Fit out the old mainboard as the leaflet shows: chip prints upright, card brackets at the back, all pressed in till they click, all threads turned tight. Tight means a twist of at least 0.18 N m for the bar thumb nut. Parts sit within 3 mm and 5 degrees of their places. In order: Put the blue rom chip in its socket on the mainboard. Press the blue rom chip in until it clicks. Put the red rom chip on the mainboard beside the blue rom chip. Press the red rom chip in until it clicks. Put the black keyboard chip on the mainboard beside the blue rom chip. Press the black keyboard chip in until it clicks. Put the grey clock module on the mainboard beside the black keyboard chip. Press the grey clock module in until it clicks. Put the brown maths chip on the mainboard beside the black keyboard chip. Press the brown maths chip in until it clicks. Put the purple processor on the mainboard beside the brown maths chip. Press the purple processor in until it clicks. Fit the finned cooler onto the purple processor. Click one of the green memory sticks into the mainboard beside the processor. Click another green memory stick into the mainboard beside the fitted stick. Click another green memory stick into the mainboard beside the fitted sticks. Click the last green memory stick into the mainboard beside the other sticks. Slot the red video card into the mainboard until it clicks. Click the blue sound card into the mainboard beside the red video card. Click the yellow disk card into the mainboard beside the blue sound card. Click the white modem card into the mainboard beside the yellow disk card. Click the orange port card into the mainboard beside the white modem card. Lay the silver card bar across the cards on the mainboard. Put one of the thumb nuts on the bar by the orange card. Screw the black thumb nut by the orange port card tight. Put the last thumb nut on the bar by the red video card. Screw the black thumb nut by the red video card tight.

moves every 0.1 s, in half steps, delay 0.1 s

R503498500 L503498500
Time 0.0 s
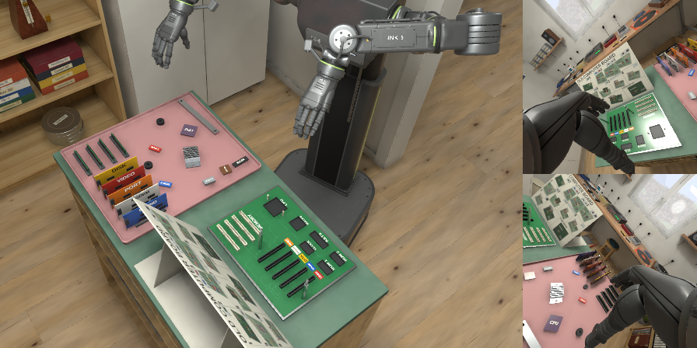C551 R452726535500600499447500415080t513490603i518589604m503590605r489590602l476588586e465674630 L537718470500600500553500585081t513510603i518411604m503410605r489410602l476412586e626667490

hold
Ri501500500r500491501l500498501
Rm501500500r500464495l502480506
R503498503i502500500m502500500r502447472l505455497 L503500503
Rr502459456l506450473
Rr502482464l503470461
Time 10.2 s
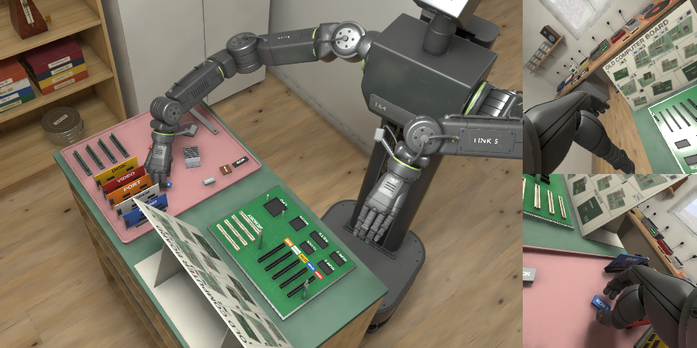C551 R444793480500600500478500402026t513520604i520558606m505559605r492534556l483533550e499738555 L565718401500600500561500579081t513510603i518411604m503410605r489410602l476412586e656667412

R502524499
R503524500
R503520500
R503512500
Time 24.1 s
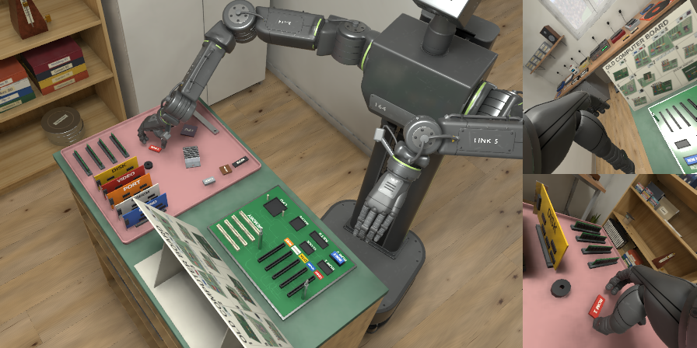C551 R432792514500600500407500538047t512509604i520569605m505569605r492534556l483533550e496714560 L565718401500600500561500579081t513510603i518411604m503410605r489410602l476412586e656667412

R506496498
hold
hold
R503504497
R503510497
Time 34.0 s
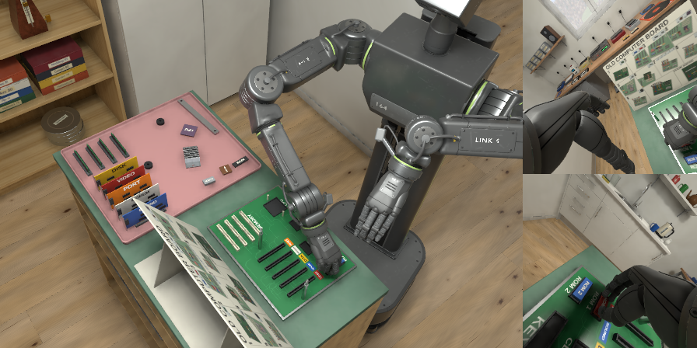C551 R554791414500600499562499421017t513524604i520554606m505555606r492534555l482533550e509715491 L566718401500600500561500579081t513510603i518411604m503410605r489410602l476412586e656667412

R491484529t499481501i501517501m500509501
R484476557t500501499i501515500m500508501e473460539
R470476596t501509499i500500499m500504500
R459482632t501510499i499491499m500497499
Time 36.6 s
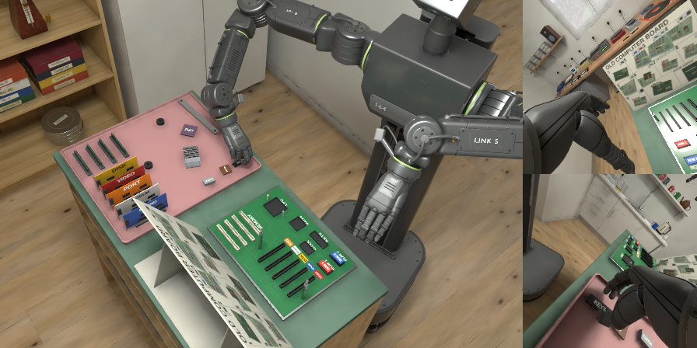C551 R497792503500600500563500422026t513520604i520559605m506559605r492534555l482533550e506716581 L565718401500600500561500579081t513510603i518411604m503410605r489410602l476412586e656667412

R498518501
R501522502t500501500i500498500m500497500
R501522502t500503500i500495500m500495500
R503520500m500495500
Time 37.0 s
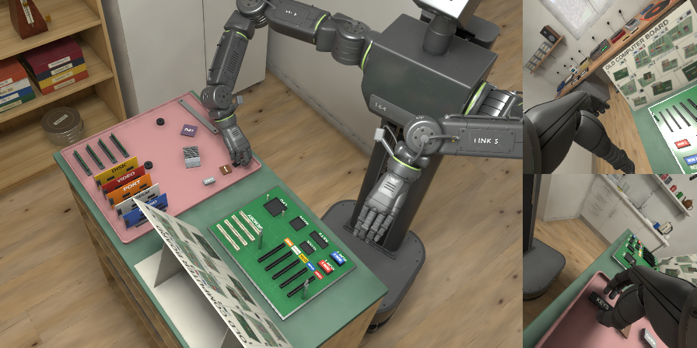C551 R497795503500600500563500423025t513520604i520558605m506557605r492534555l482533550e505716580 L565718401500600500561500579081t513510603i518411604m503410605r489410602l476412586e656667412

Rt500504500i500495500m500495500
Rt500504500i500495500m500495500
Ri500495500m500495500
Rt500504500i500495500m500495500
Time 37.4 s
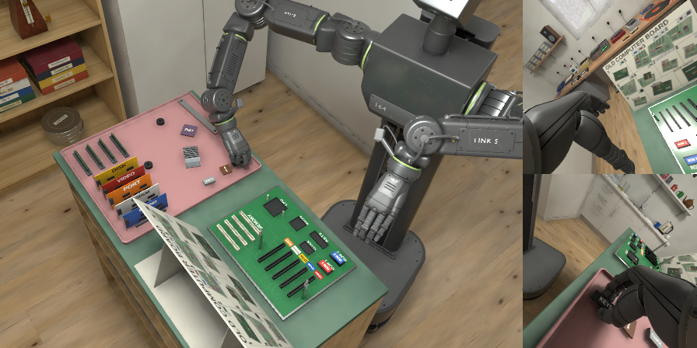C551 R497797503500600500564500423014t513524604i520552605m506551605r492534555l482533550e504716579 L566718401500600500561500579081t513510603i518411604m503410605r489410602l476412586e656667412

R501502502t500501500i500499500m500499500
Rt500506499i499498499m499498499r500500499l500500499
Rr500500497l500500498
Rt501507498i499497499m500496499
R501500502r500500498l501500498
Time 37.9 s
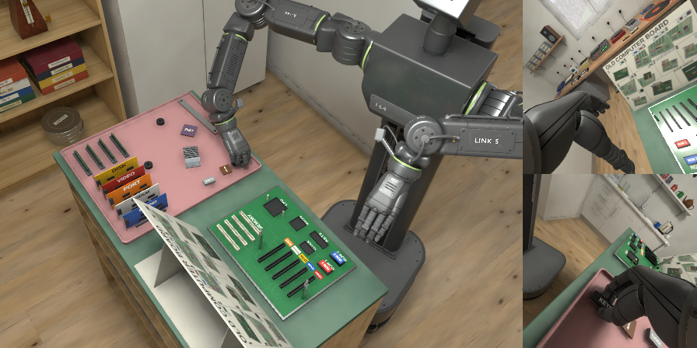C551 R497797503499600500564500423013t513525605i520550605m505550605r492534554l482533549e504716579 L566718401500600500561500579081t513510603i518411604m503410605r489410602l476412586e656668412

R501494502r500500498l501500498
R503484497
R505470482500502500500
R508458458500506500500
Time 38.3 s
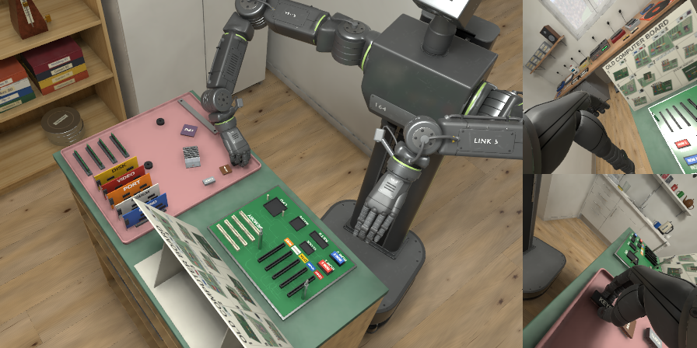C551 R497796503500600500564500423012t513525604i520550605m506549606r492534551l483533547e504716579 L565718401500600500561500579081t513510603i518411604m503410605r489410602l476412586e656668412

R514462422500520500500t500506499r500501499l500501499
R519472388500536500500e464492438
R522484361500554500500e456488416
R528492350498568501500e454482399
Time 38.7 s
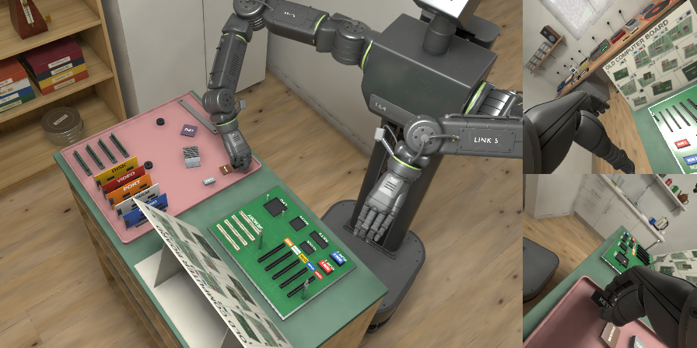C551 R498791491500600501554501416013t513524605i520550605m506549606r492534551l482534546e500715572 L566718401500600500561500579081t513510603i518411604m503410605r489410602l476412586e656667412

R535494352498576501500e462484393
R546494361496578501500e466500394 Le499502498
R562494368496582501500e476528396
R579494372496588501500e481546384
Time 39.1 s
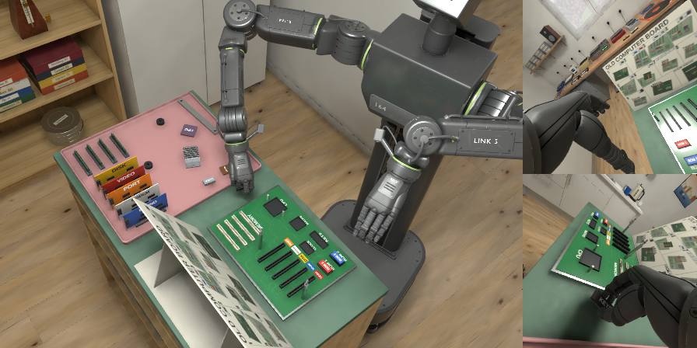C551 R503791469500600503518503402012t513524605i520550605m506549606r492534550l482534546e494714556 L565718401500600500561500579081t513510603i518411604m503410605r489410602l476412586e656667412

R597494377494594502500e487558367
R611492387493596504500e499560344
R628492401490596504500e513556327
R639492415490592504500e531538305
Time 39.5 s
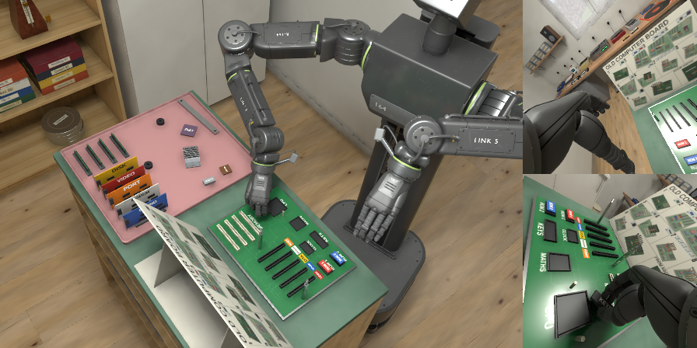C551 R518791451501600504470504405012t513524605i520550605m506549606r492534550l482534546e493723534 L565718401500600500561500579081t513510603i518411604m503410605r489410602l476412586e656667412

R649494427493582504500e552494281
R649496436494572502500e587424256
R630500447497558505500e604394276 Le499502498
R600504460498542507500e604404324
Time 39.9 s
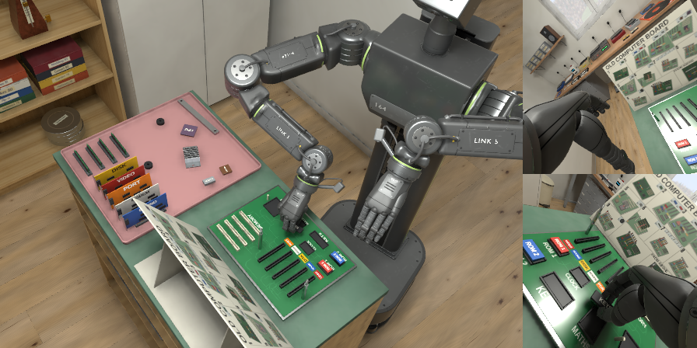C551 R541790439502600500433501426012t513524605i520550605m506549606r492535550l482534546e503717499 L565718401500600500561500579081t513510603i518411604m503410605r489410602l476412586e656667412

R564506476500526506500e581440389 Le499506498
Re546466443
Le498508501
R504498502
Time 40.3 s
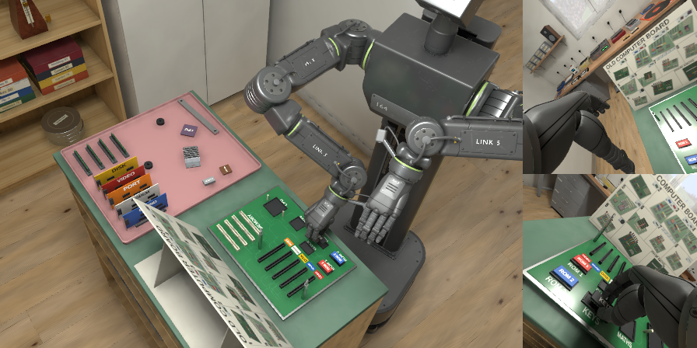C551 R551791435499600500423499436012t513524605i520550605m506549606r492535550l482534546e514709485 L566718401500600500561500579081t513510603i518411604m503410605r489410602l476412586e656667411

hold
hold
R503502500501496502500t499507498m499496498e508490493
R504506499503494500500e512484489
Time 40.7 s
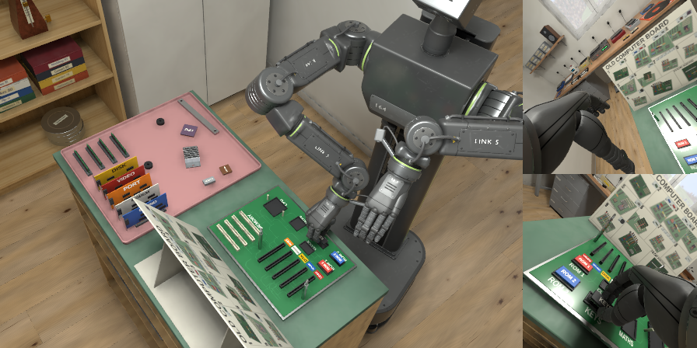C551 R551791435499600500423499437012t513525605i520550605m506549606r492535550l482534546e514710485 L566718401500600500561500579081t513510603i518411604m503410605r489410602l476412586e656668412

R503508500503494500500e515484487
R503510500e515488487
Re511492491
hold
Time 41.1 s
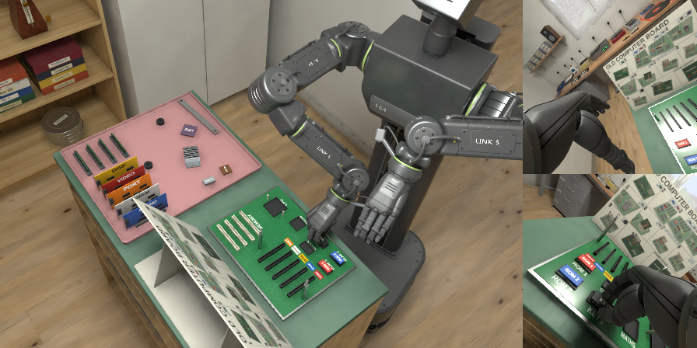C551 R552793435499600501424500435012t512525604i520550605m505549606r492535550l482534546e516707483 L566718401500600500561500579081t513510603i518411604m503410605r489410602l476412586e656668412

hold
R500500503
hold
hold
Rt501505499i500498500m500497499
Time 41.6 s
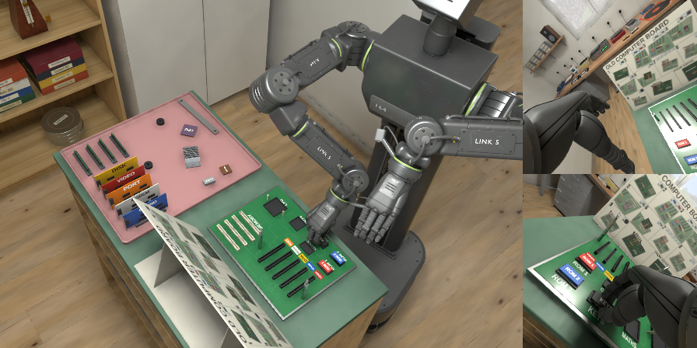C551 R551793435499600501425500434012t512525604i520550605m505549605r492535550l482534546e516707483 L566718401500600500561500579081t513510603i518411604m503410605r489410602l476412586e656668412

Rt500502500i500499500m500499500
Rt500499500i500501500m500501500
Rt500499500m500502500
Rt500498500i500502500m500502500
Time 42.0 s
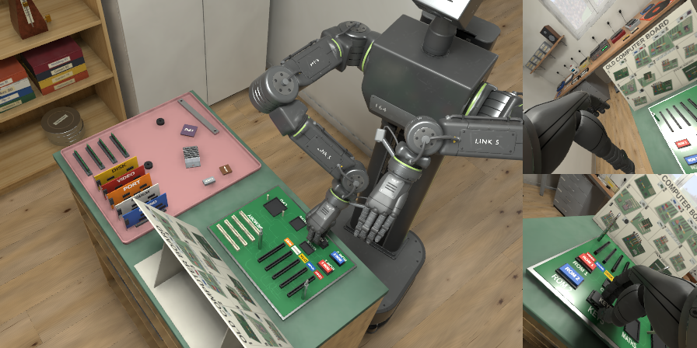C551 R551793435499600501425500434015t512523605i520551606m505551606r492535550l482534546e516707483 L566718401500600500561500579081t513510603i518411604m503410605r489410602l476412586e656668412

Rt500498500i500503500m500502500
Ri500504500m500503500r500500501
Rt500501500m500504500r500500502l500500501
Rt501502500i500501500r500500503l500500502
